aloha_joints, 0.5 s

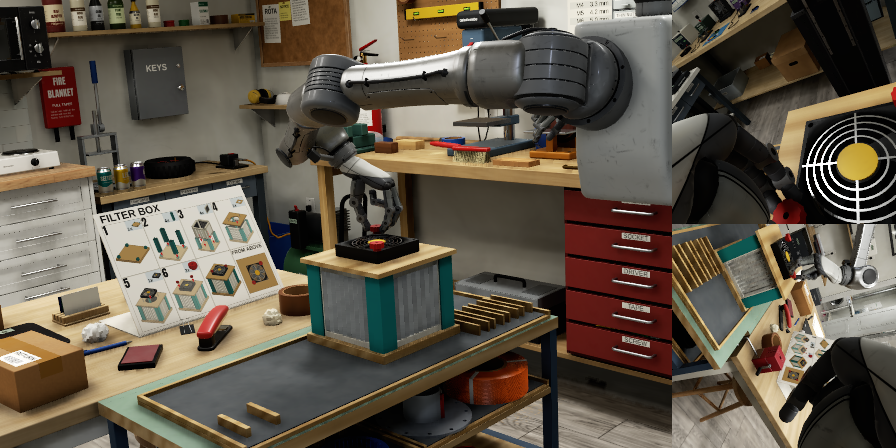R joints 19 68 6 94 104 -77 -87, 625 -523 341, 57 1 -82, 5 100 5, 25, tips 14 22 134, 16 80 135, 7 47 80, -11 43 71. L joints 85 33 -103 52 -36 84 55, 635 77 232, 1 -1 -100, 84 55 0, 19, tips 16 -33 133, 26 -68 135, 6 -69 135, -11 -44 65. Torso joints 800. Base. Camera -639 1319 617, 73 -65 -21, -67 -74 -7
[1.488, 0.574, -1.805, 0.915, -0.634, 1.464, 0.967, 0.18, 0.016, -0.033, 0.133, 0.026, -0.068, 0.135, 0.006, -0.069, 0.135, -0.011, -0.044, 0.065, 0.340, 1.194, 0.112, 1.638, 1.811, -1.340, -1.518, 0.24, 0.014, 0.022, 0.134, 0.016, 0.080, 0.135, 0.007, 0.047, 0.080, -0.011, 0.043, 0.071, 0.800, 0.000, 0.000, 0.000]

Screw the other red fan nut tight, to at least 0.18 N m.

[1.605, 0.343, -1.933, 0.743, -0.961, 1.807, 0.103, 0.03, 0.017, -0.051, 0.127, 0.024, -0.057, 0.132, 0.006, -0.060, 0.132, -0.011, -0.045, 0.061, 0.338, 1.195, 0.114, 1.643, 1.812, -1.339, -1.515, 0.24, 0.014, 0.022, 0.135, 0.016, 0.079, 0.135, 0.007, 0.047, 0.080, -0.011, 0.044, 0.070, 0.800, 0.000, 0.000, 0.000]
